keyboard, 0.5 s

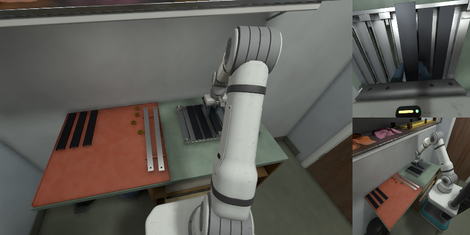R 200 619 623, -1 100 5, -99 0 -17, 37. Base. Camera 1519, 0 73 69, 100 0 0

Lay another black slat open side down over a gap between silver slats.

> d4 f23 w2 x37
